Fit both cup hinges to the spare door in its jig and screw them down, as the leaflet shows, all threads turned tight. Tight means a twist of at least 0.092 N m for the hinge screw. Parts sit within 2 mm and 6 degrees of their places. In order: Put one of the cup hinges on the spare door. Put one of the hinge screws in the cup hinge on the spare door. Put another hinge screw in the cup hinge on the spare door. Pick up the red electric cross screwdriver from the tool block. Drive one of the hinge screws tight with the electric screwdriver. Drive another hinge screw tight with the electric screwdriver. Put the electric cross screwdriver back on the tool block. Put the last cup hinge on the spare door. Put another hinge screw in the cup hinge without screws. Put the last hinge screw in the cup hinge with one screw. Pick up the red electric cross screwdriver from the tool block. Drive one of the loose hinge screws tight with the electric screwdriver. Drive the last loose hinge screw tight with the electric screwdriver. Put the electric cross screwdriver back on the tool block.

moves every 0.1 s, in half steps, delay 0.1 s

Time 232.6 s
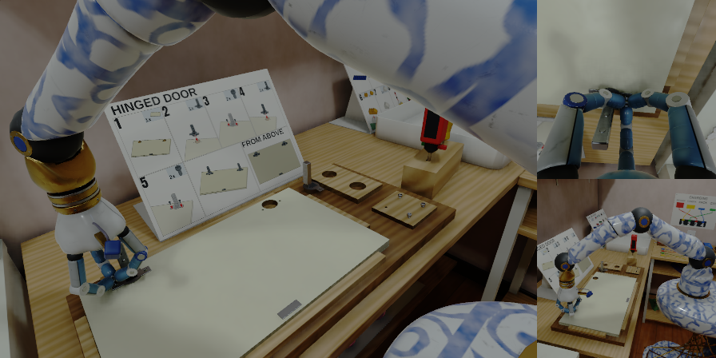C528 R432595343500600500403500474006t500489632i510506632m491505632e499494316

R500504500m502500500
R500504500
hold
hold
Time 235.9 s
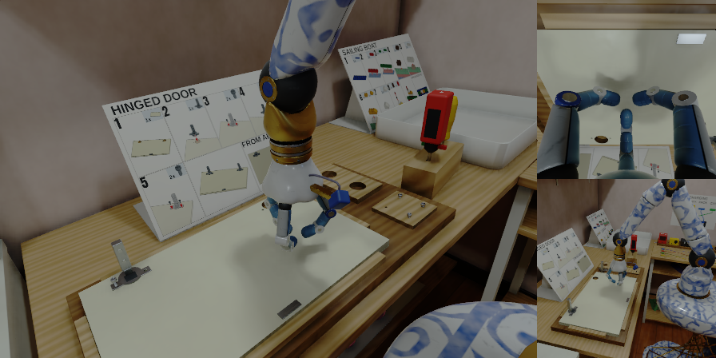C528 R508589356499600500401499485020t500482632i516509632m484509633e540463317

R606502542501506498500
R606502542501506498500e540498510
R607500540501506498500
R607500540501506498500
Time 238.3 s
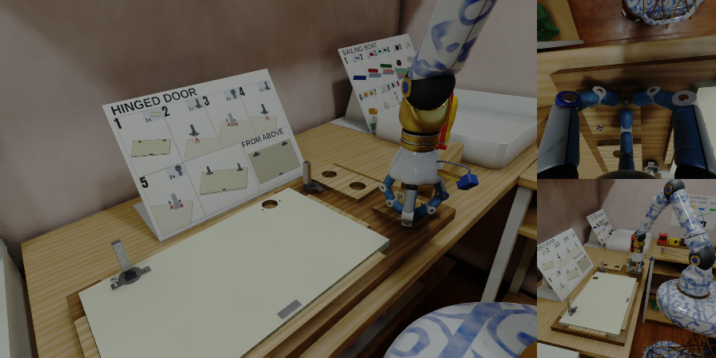C528 R561600378500600500400500494020t500482632i516509632m484509633e565469333

hold
Rt500505500i496498500m504498500
hold
Rt500505500i496498500m504498500
Rt500504500i496498500m504498500
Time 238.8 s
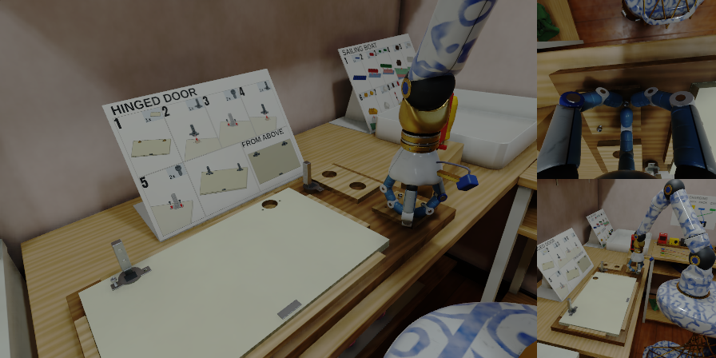C528 R561600378500600500400500494013t500486632i513507632m487507632e565469333

Rt500504500i496498500m504498500
Rt500504500i496498500m504498500
Rt500499500i500500501m504497500
Rt500501499i498499498m502499498
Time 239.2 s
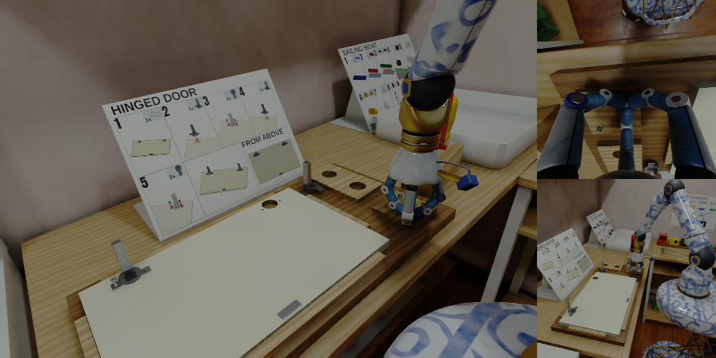C528 R561600378500600500400500494006t500489633i510506633m491506633e565469333

hold
hold
Rm501500499
Ri499499499
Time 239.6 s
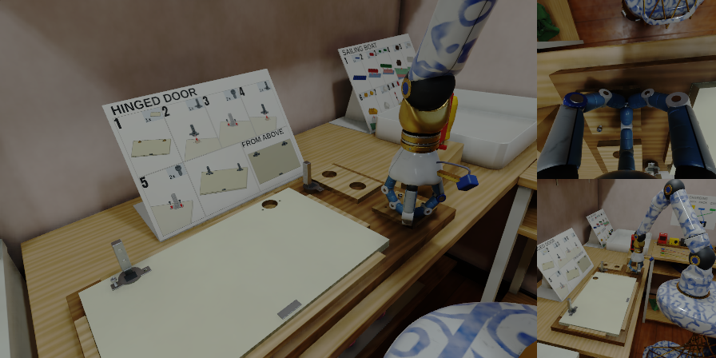C528 R561600378500600500400500494006t500489632i510505632m491505632e565469333

hold
R500496500
R500488500
R496476498
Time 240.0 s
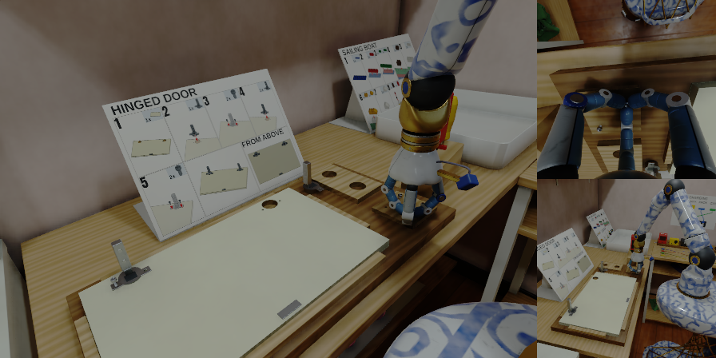C528 R561599378500600500400500494006t500489632i510505632m491506632e565469333

R487462496
R466460493
R436470485
R411484477
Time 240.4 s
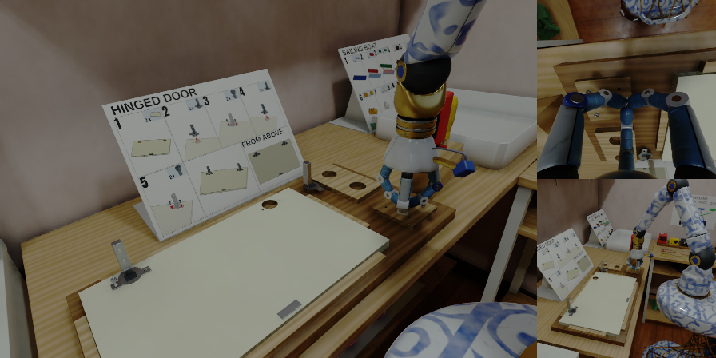C528 R554592376500600500400500494006t500489632i510505632m491506632e561465327

R397492475
R393496473499502502500
R391496472
R391496472
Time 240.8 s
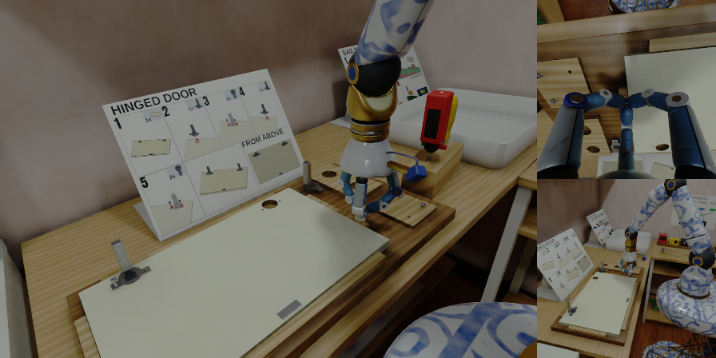C528 R535591371500600500400500495006t500489632i510505632m491506632e554464324

R390496474
R392496475
R393496473
R393496473
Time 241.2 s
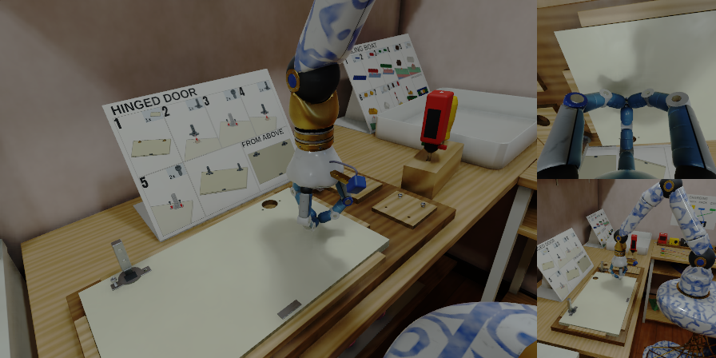C528 R510590364500600500400500495006t500489632i510505632m491506632e540465321

R391496472
R391496472
R391496472m500498500
R393496473
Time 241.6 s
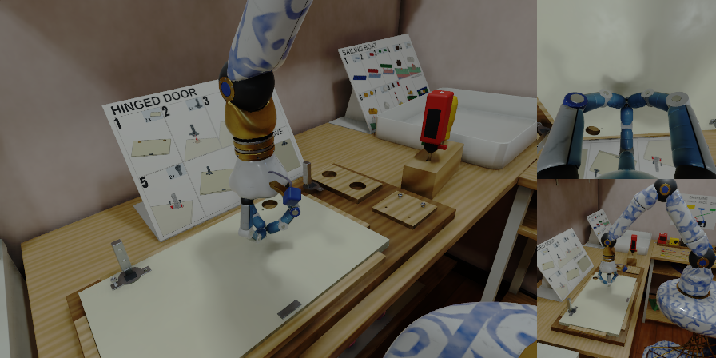C528 R490589359501600500400501495006t500489632i510505632m491506632e532467320

R393496473
R390496474
R390498474i499499500m502500499
R395500479
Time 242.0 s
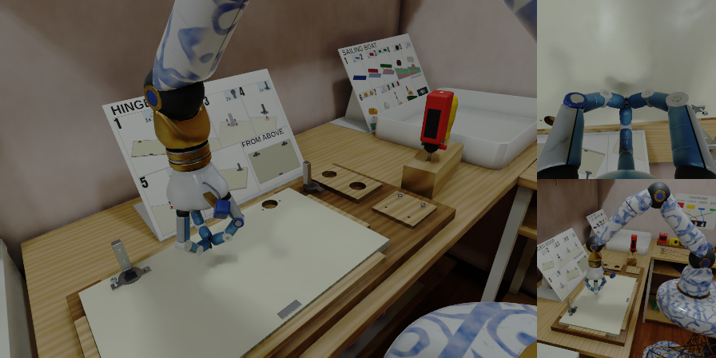C528 R467588353501600499400501495006t500489632i510505632m490505633e521473318

R401506488
R413508496
R428510501
R450508503
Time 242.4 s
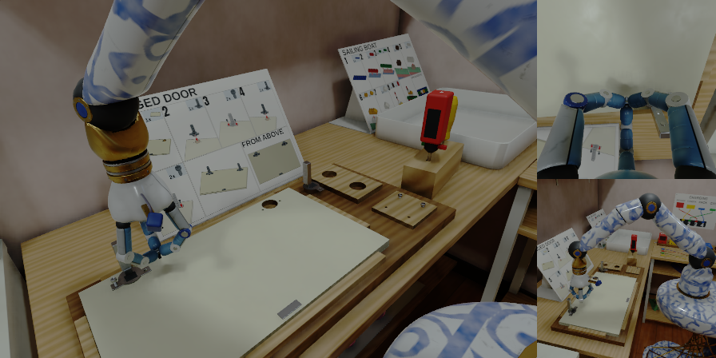C528 R446590350501600499400501495006t500489632i510505633m490506632e507484317

R471504501
R484502501
hold
R499500502
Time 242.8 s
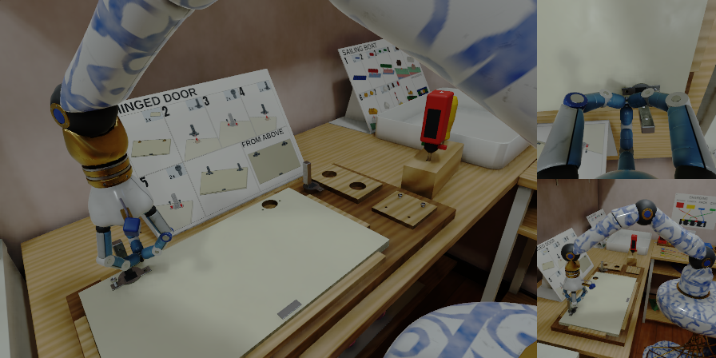C528 R442590350500600499400500495006t500489632i510505633m490506632e505487318

hold
hold
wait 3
R500502500
R500506500
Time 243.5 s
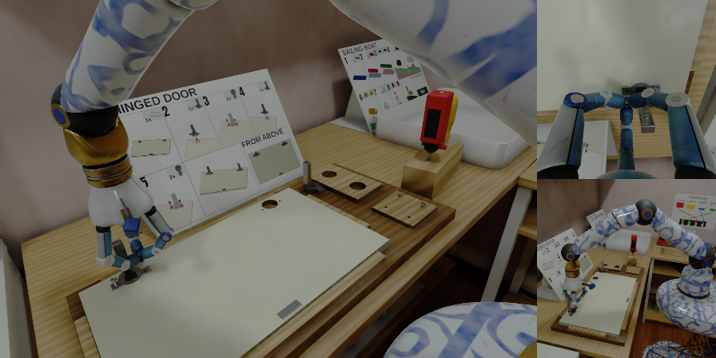C528 R442590350500600500400500495006t500489632i510505633m490506632e505487318

R501510498
R501512498
R501512498
R500510500
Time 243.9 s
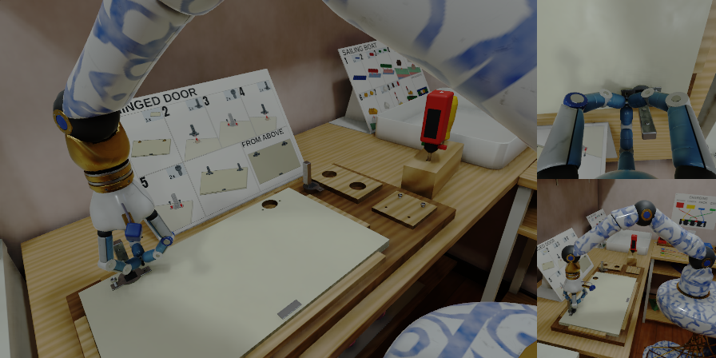C528 R442593350500600500400500495006t500489632i510505633m490506632e504488318

R500510500
R499510502
R501508503i498499498
R501504503
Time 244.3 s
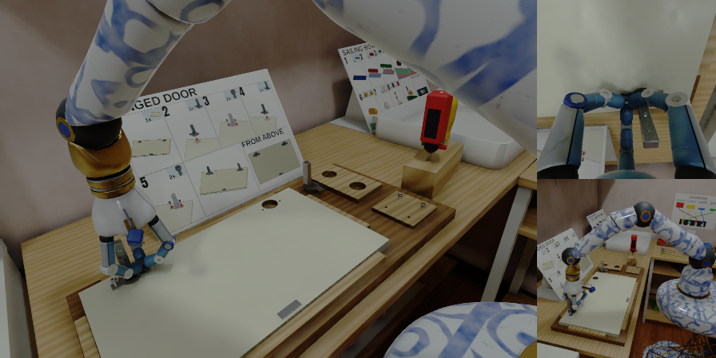C528 R442595350500600500400500495006t500489632i510505633m490506632e504489318

R499502502
R499504502
R500504500
hold
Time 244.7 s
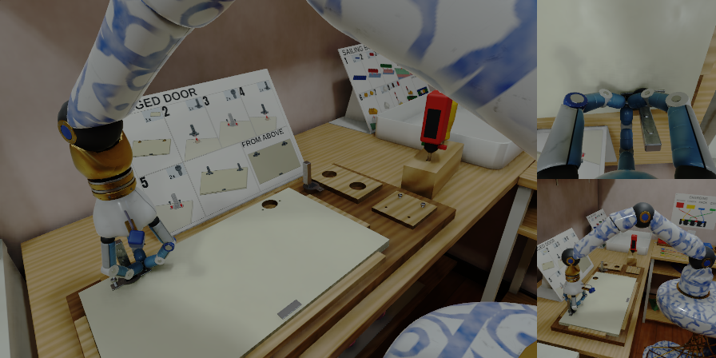C528 R442596351500600500400500495006t500489632i510505632m491505632e503490319

R500498500
hold
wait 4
R500492500
R500482500
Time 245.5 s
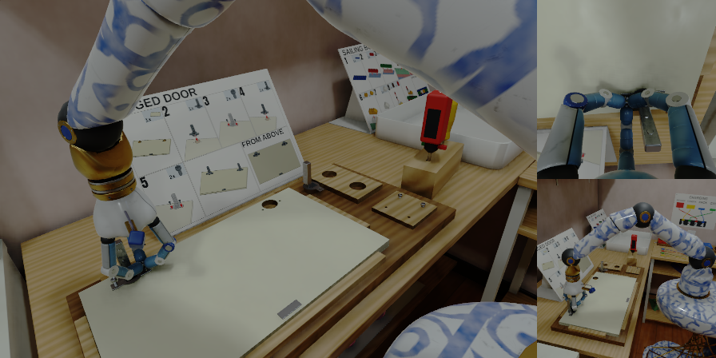C528 R442596351500600500400500495006t500489632i510505632m491505632e503490319

R500478500
R500480500
R500486500
R500492500
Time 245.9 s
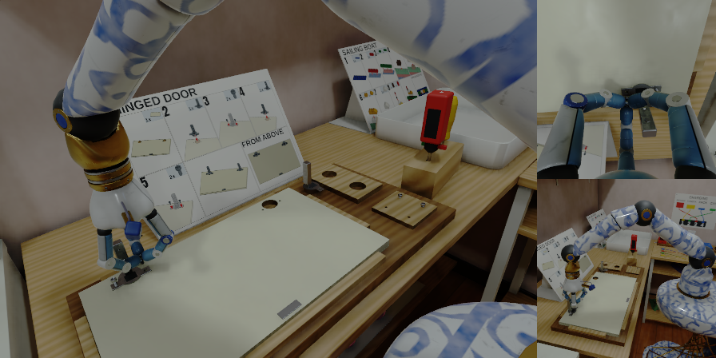C528 R442591351500600500400500495006t500489632i510505632m491505632e504488318

hold
Rt500501499i499500500
hold
hold
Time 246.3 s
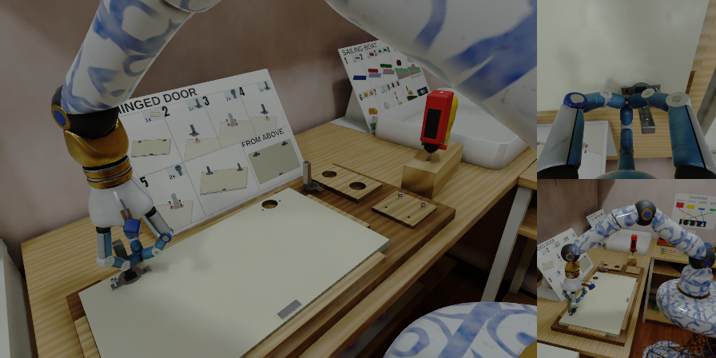C528 R442591351500600500400500495006t500489632i510506632m491505632e505488318

hold
hold
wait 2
R501506498
R502510496
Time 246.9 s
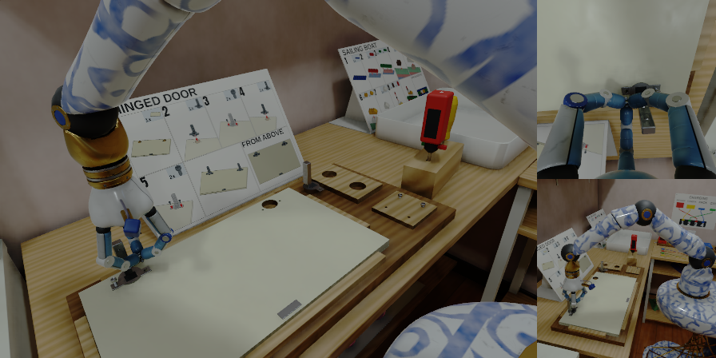C528 R442591351500600500400500495006t500489632i510506632m491505632e504488318

R504512497
R503510499
R500512500
R500510500
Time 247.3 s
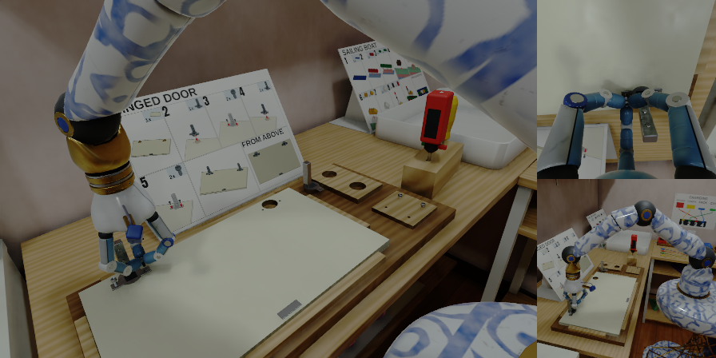C528 R442593350500600500400500495006t500489632i510506632m491505632e504489318

R500508500
R499504502
R498504504
hold
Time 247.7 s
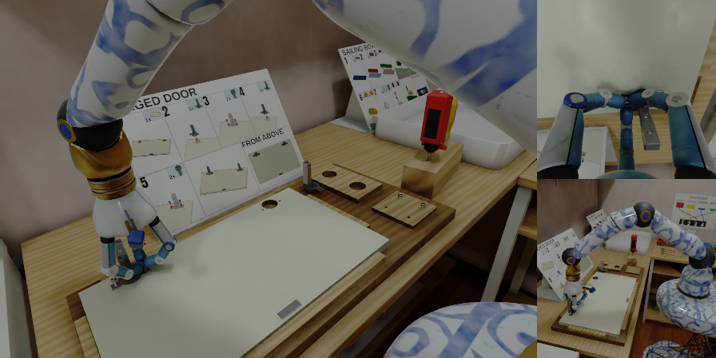C528 R442595350500600500400500495006t500489632i510506632m491505632e504490318

R500502500
R501502498i498498499
R501504498
hold
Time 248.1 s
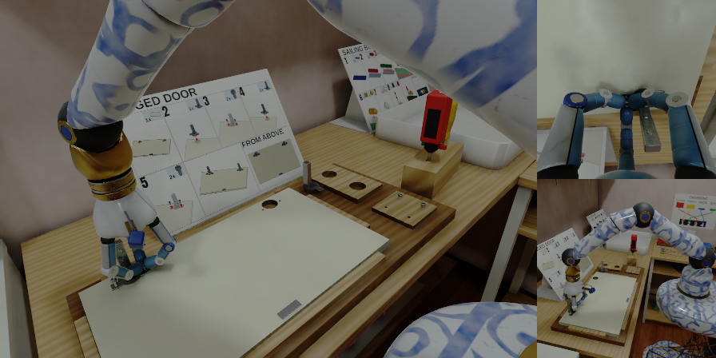C528 R442596350500600500400500495006t500489632i510506632m491505632e503490319

R500502500
Ri499499499
R500500500
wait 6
Ri499500500
Rt500499500i501500500m499500500
Rm499501500
Rt500498500i502501500m498501500
Rt500497500i502501500m498501500
Rt500496500i503502500m497502500
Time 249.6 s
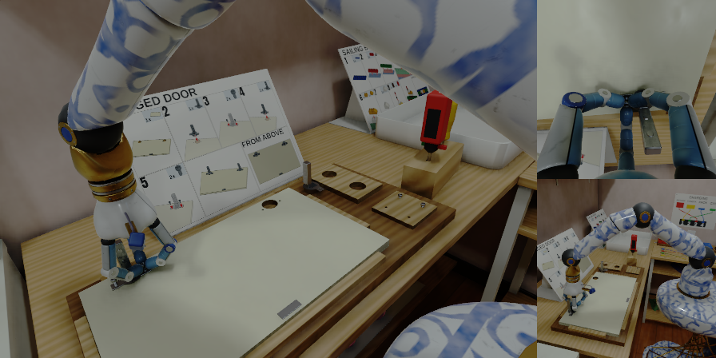C528 R442596350500600500400500495009t500488632i511506632m489506632e503490319

Rt500495500i504503500m496503500
Rm496502500
hold
hold
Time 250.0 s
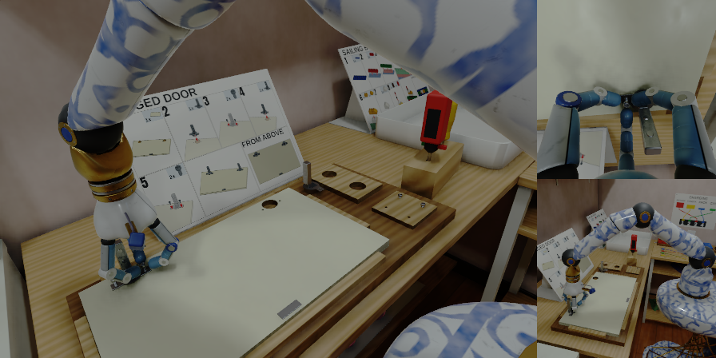C528 R442596350500600500400500495018t500483632i515508632m485509632e503490319

R504486500
R511468501
R529452499
R554446495
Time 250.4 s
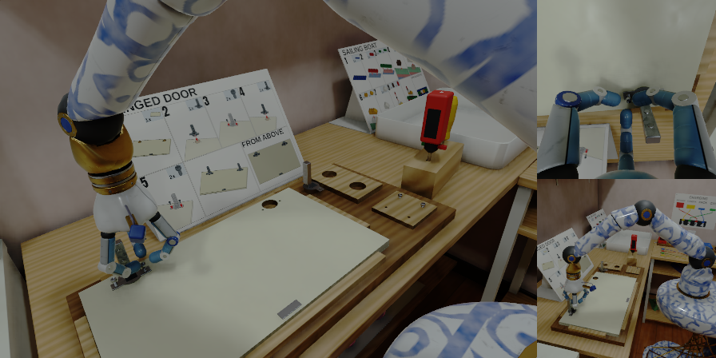C528 R443592350500600500400500495020t500482632i515509632m484509632e505488318

R570444493
R573446495500500500500
R563456494
R548466496
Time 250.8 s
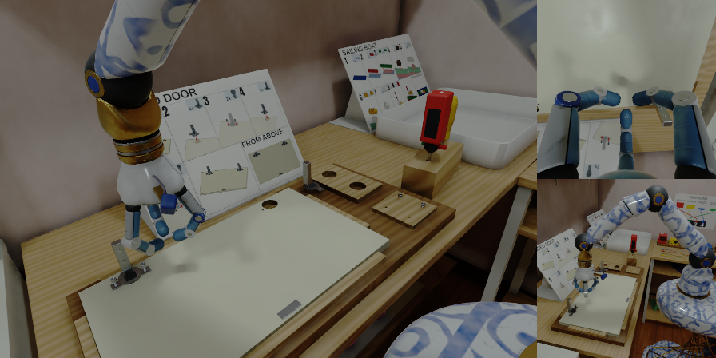C528 R457581350499600500400499495020t500482632i515509632m484509632e515475315

R529480499
hold
R503498499
hold
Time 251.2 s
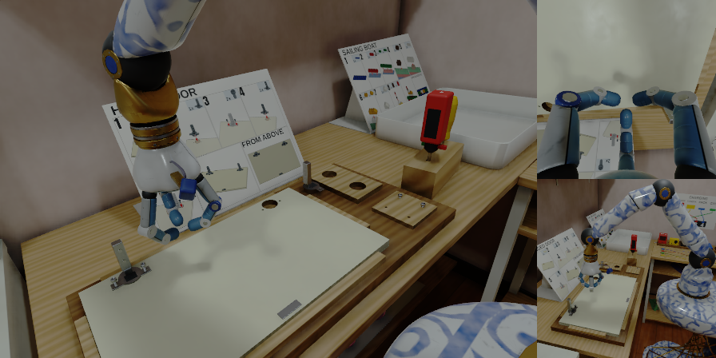C528 R462577349499600500400499495020t500482632i515509632m484509632e521470313

hold
Rt500496503i503502503m497502503
Rt500481512i516509512m484509512
R500500500t500463517i536521517m464521517
Rt500448512i544525512m456526512
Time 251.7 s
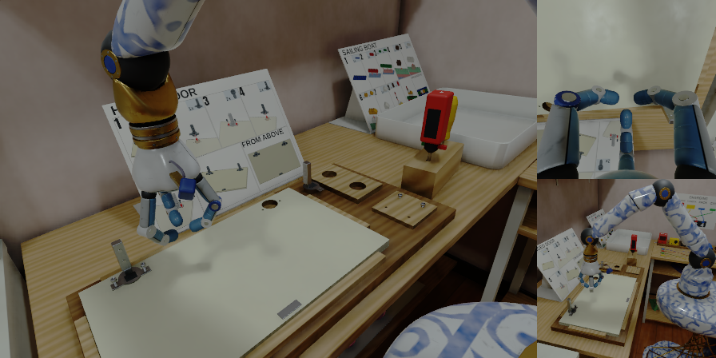C528 R462577349500600500400500495030t500477637i520511636m480511637e521470313

Rt500456503i538522503m463522503
Rt500472497i524514497m476514497
Ri512507497
hold
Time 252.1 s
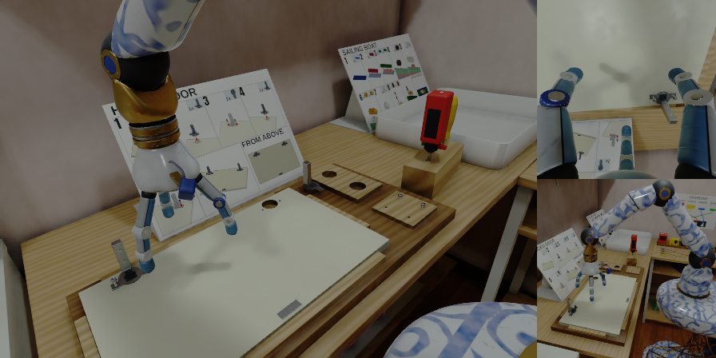C528 R462577349500600500400500495137t500422648i566538648m434538648e521470313

Rt500500499i501500499m499501499
R513496506t500511500i495497500m505497500
R532490517t500514500i490494500m510494500
R555482529t500512500i490494500m510494500
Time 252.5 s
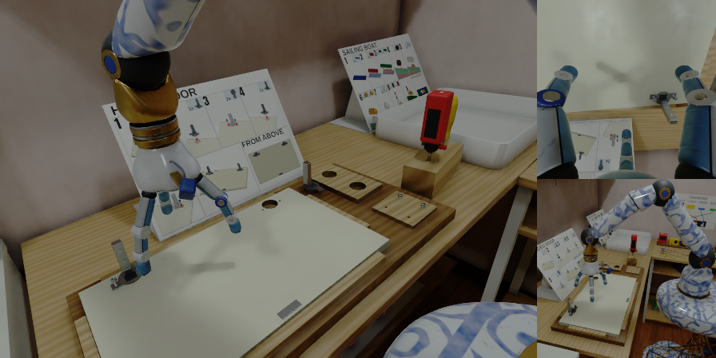C528 R463577350500600500400500495142t500422647i569539647m431540647e521470313

R574476540t500507500i490495500m509495500
R587472546500502500500t500504500i490495500m509495500
R594470549501504498500t500504500i490495500m509495500
R596468550499508497500t500505500i490494500m509495500
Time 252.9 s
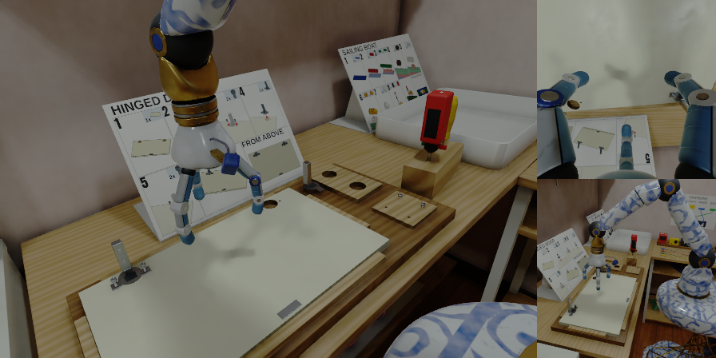C528 R477573357499600500400499495114t500435647i556532647m443533647e530465314

R596468550498514499500t500507500i490494500m509495500
R596470550500516500500t500508500i490494500m509495500
R597470553501516498500t500508500i496498500m509495500
R597470553499516497500t500508500i496497500m504498500
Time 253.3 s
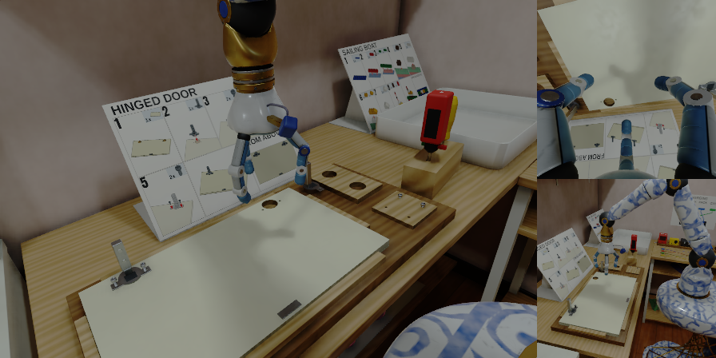C528 R496566368499600500400499504091t500442647i544525647m454527647e540461314

R596470550499516497500t500508500i497498500m504498500
R596470550501516498500t500508500
R596468550500516500500t500500499i494497499m506496499
R598468551500516500500t500501500i499500500m501499500
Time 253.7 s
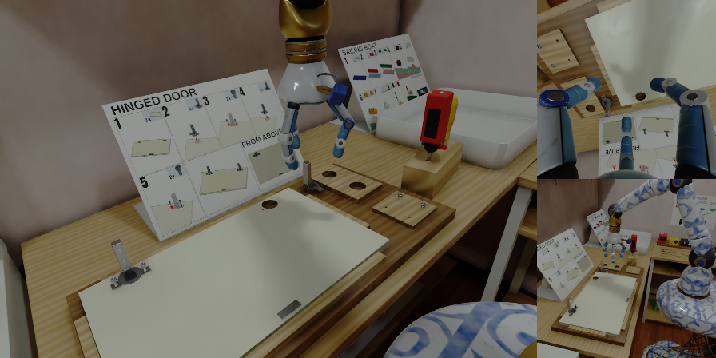C528 R516560379500600500401500515077t500452647i540523647m460524647e547459314

R595470552501514498500t500502500
R596470550501514498500t500503500i502501500
R596470550501516498500
R598470551501516498500
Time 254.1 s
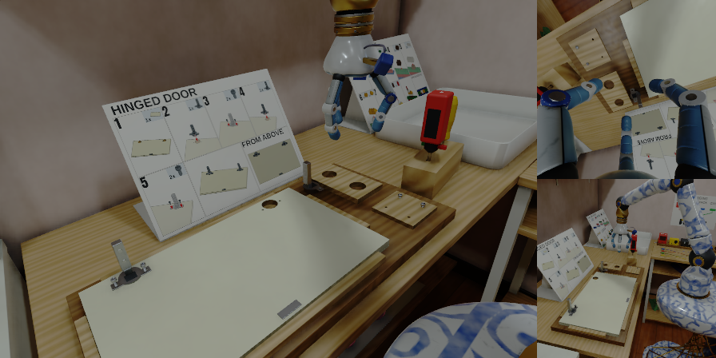C528 R536553391499600500403499525074t500454647i538522647m461522647e553460317

R595470552500516500500
R595470552500516500500
R596472550501516498500
R598476551501516498500
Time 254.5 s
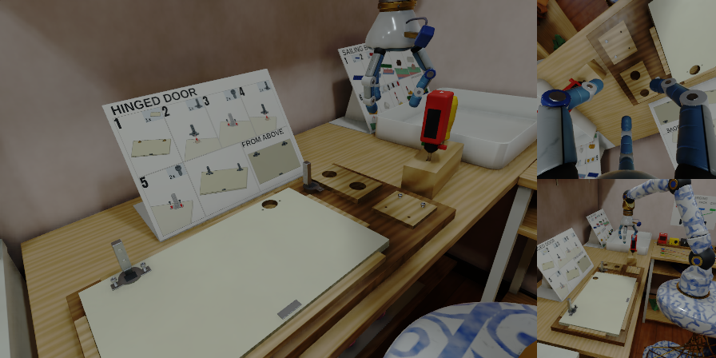C528 R556547402499600500407499537074t500455646i539523647m461522647e559463323

R598482551501516498500
R594490549500512500500
R583494544
R560502533503502499500
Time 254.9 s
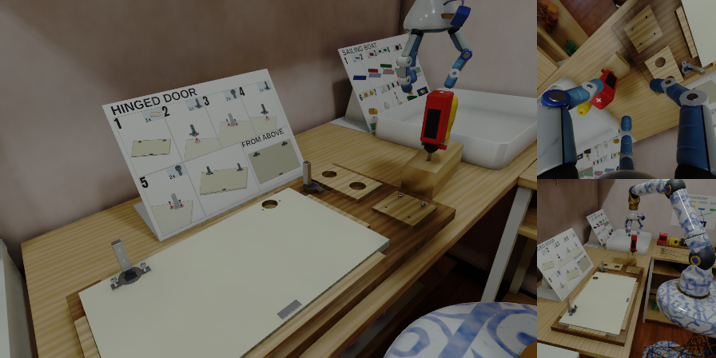C528 R576543413500600499411500546074t500455646i539523647m461522647e566470333

R533514518
R516518508
R511516505
R506508505
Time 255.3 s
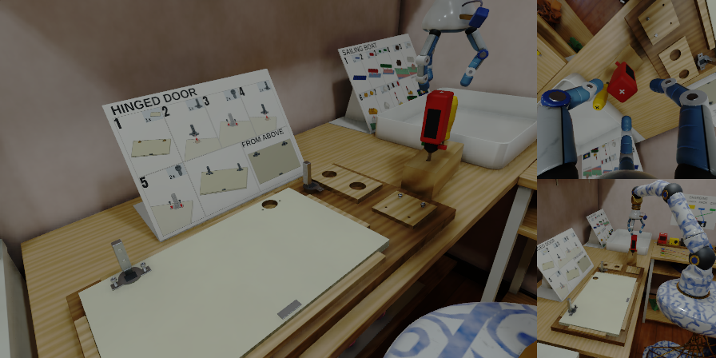C528 R585545418500600500412500547074t500455646i539523647m461522647e570475338

R503502504
hold
hold
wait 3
R501516498t500503500i497498500m503498499
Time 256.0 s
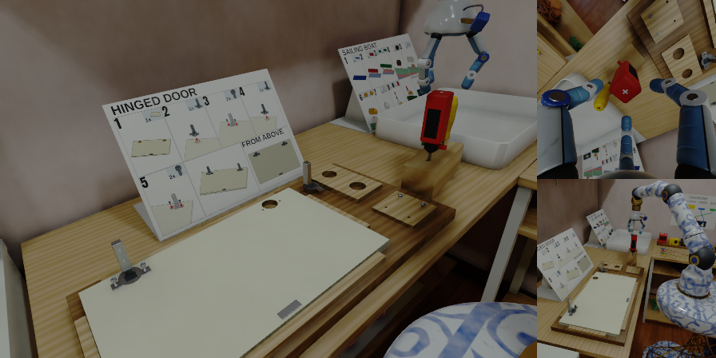C528 R586546418500600501412500547074t500455646i539523647m461522647e570475338

R502534496t500504500i495497500m506497499
R502552496498502499500t500514497i482490496m518490495
R500562496t500502500i497498500m503498500
R499566497500500500500i503502501m496502501
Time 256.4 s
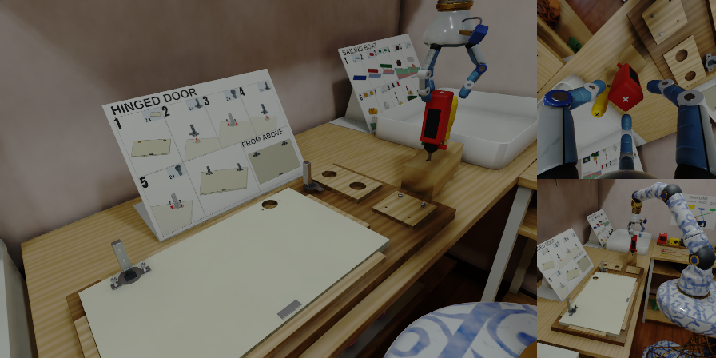C528 R586554418500600500412500548053t500464645i529517645m471517645e570476340

R501562498
R500550500
R500538500t500499500
R500524500
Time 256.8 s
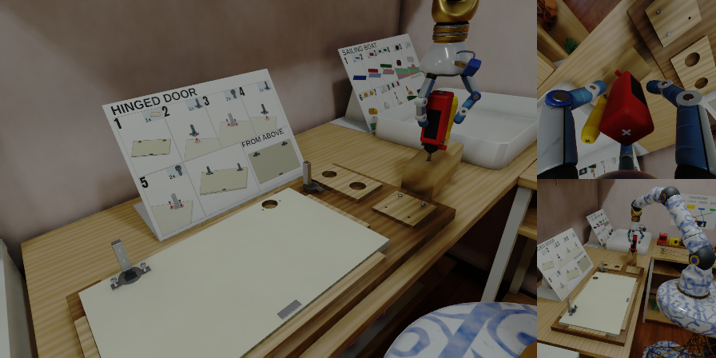C528 R586565418500600500412500548065t500460646i535521647m465520647e570478341

R500514500
hold
R500502500
hold
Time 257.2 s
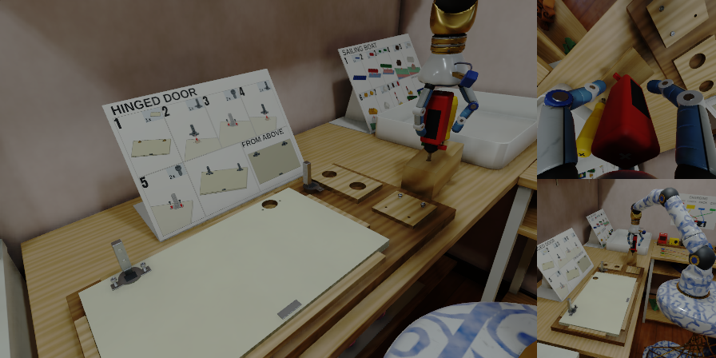C528 R586569418500600500412500548066t500459646i536521647m464521647e570479342

Rt500505500i495497500m504498500
hold
Rt500505500m504497500
Rt500505500i495497500m504497500
Rt500505500i495497500m504497500
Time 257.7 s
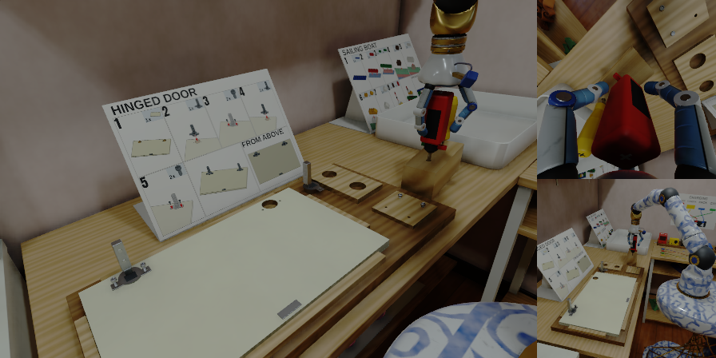C528 R586569418500600500412500548057t500464646i531518647m467519647e570479342

Rt500505500i495497500m505498500
Rt500505500i495497500m505498500
Rt500505500i495497500m505498500
Rt500501500i498499499m501499500
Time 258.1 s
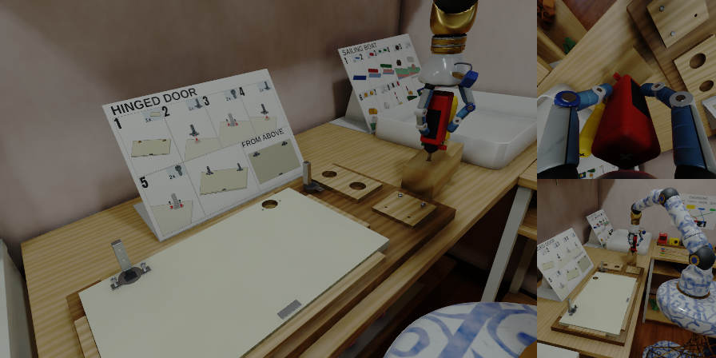C528 R586569418500600500412500548045t500470647i526515648m472516647e570479342

Rt500511496i485491493m515491494
Rt500522491i472483484m528484485
Rt500529485i464479476m537479476
hold
Ri465481477
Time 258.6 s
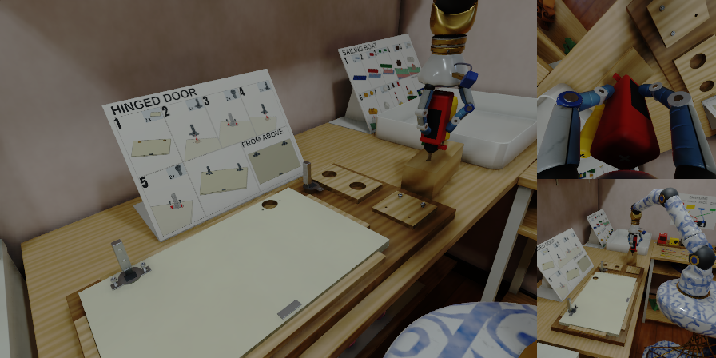C528 R586569418500600500412500548041t500472646i524513646m473515646e570479342

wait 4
R501496498
hold
hold
R500496500
Ri465482477
R500494500
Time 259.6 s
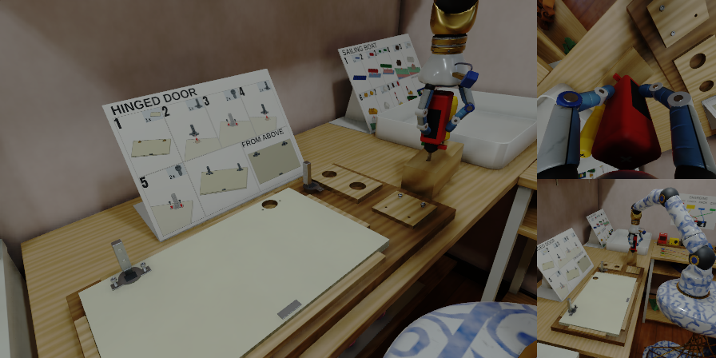C528 R586569418500600500412500548041t500473645i524514646m473516646e570479342

R501482498
R501464498
R501442498
R498424499
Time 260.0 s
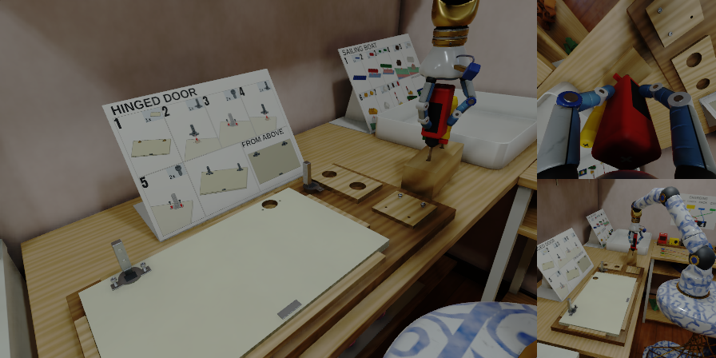C528 R586562417500600500412500548041t500473645i524514646m473516646e570477340

R495410497
R486408493
R455434478
R422464465
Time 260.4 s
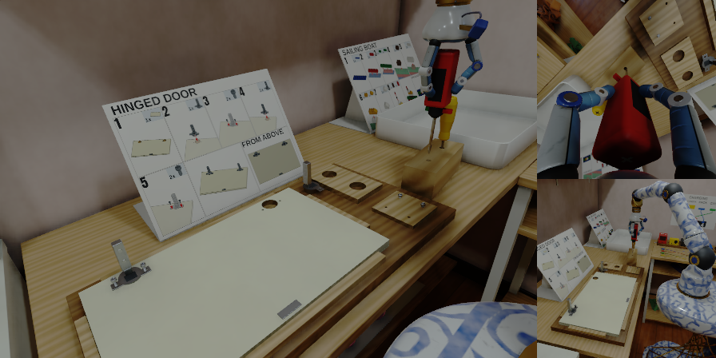C528 R584547416500600501412500548041t500473645i524514646m473516646e570474337

R401488457
R397498455
R395502455t500526487i464482477m536478477
R395502455
